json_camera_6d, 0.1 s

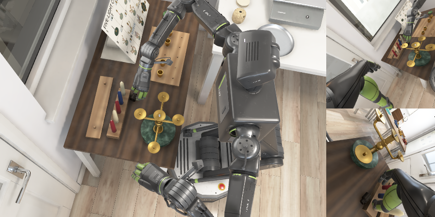R -112 -84 1492, -35 35 87, -2 93 -37, 51, tips 15 13 124, 24 80 125, 6 80 126, -10 40 66, -22 39 59. L -28 235 1043, -5 41 91, 76 61 -23, 96, tips 15 12 123, 21 -106 124, 4 -106 125, -13 -107 122, -28 -104 102. Base. Camera 1448, 5 -41 -91
{"right": {"position": [-0.112, -0.084, 1.492], "rotation": [0.938, 0.144, 0.316, -0.016, 0.927, -0.375], "gripper": 0.051, "thumb": [0.015, 0.013, 0.124], "index": [0.024, 0.080, 0.125], "middle": [0.006, 0.080, 0.126], "ring": [-0.010, 0.040, 0.066], "little": [-0.022, 0.039, 0.059]}, "left": {"position": [-0.028, 0.235, 1.043], "rotation": [0.650, -0.681, 0.337, 0.758, 0.610, -0.230], "gripper": 0.096, "thumb": [0.015, 0.012, 0.123], "index": [0.021, -0.106, 0.124], "middle": [0.004, -0.106, 0.125], "ring": [-0.013, -0.107, 0.122], "little": [-0.028, -0.104, 0.102]}, "base": [0.000, 0.000, 0.000]}

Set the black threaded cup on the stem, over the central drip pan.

{"right": {"position": [-0.135, -0.084, 1.526], "rotation": [0.905, 0.299, 0.304, -0.163, 0.902, -0.401], "gripper": 0.052, "thumb": [0.015, 0.014, 0.124], "index": [0.024, 0.080, 0.126], "middle": [0.006, 0.080, 0.126], "ring": [-0.010, 0.040, 0.066], "little": [-0.021, 0.039, 0.059]}, "left": {"position": [-0.028, 0.236, 1.043], "rotation": [0.650, -0.681, 0.337, 0.758, 0.610, -0.230], "gripper": 0.096, "thumb": [0.015, 0.012, 0.123], "index": [0.021, -0.106, 0.124], "middle": [0.004, -0.106, 0.125], "ring": [-0.013, -0.107, 0.122], "little": [-0.028, -0.104, 0.102]}, "base": [0.000, 0.000, 0.000]}
